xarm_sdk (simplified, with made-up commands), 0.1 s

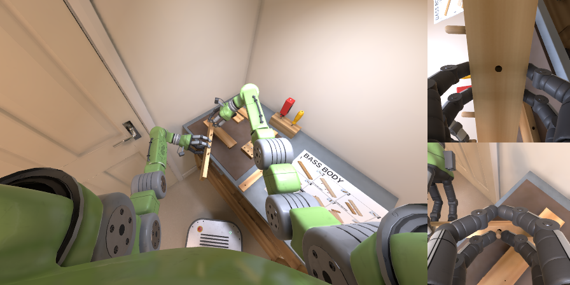R 638 67 194, 0 66 -75, 100 -1 -1, 0, tips 19 -7 146, 18 6 146, -18 9 147, -18 -11 146. L 508 86 126, 0 -95 -32, 0 32 -95, 56, tips 19 35 145, 18 -37 146, -18 -37 147, -18 36 146. Base. Camera 105 8 793, 55 5 -84, 10 -100 0
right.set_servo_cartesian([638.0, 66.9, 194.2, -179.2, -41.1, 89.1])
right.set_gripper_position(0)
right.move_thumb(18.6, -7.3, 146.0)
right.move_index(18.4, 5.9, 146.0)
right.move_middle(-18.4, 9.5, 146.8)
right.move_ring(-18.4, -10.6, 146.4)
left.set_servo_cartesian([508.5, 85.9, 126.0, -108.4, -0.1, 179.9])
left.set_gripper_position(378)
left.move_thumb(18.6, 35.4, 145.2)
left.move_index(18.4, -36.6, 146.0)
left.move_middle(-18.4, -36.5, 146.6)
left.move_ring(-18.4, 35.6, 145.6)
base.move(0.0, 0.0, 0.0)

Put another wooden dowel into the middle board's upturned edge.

right.set_servo_cartesian([638.4, 68.1, 192.2, -179.2, -41.1, 89.1])
right.move_thumb(18.6, -4.9, 145.3)
right.move_index(18.4, 2.1, 144.2)
right.move_middle(-18.4, 3.7, 144.7)
right.move_ring(-18.4, -5.5, 144.4)
left.set_servo_cartesian([508.4, 85.8, 126.6, -108.4, 0.0, 179.9])
left.set_gripper_position(278)
left.move_thumb(18.6, 4.0, 133.9)
left.move_index(19.4, 9.9, 127.8)
left.move_middle(-17.4, 10.3, 129.4)
left.move_ring(-17.4, -9.8, 124.9)
base.move(-0.1, -0.2, 0.0)
